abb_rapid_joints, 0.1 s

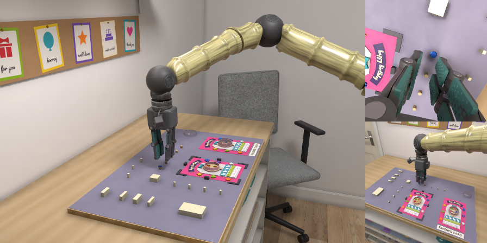R joints 114 14 64 85 116 75 -28, 796 71 69, -2 -1 -100, 100 -2 -2, 24. Torso joints 540. Camera 395 978 498, 33 -89 -31, -94 -35 -1
MoveAbsJ [113.8,14.3,63.5,84.5,116.4,74.6,-28.2], vmax, fine, tool0;
g_MoveTo 23.7;
Set_torso [540.3];

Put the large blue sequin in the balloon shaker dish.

MoveAbsJ [113.1,13.7,63.3,83.6,115.8,73.9,-28.4], vmax, fine, tool0;
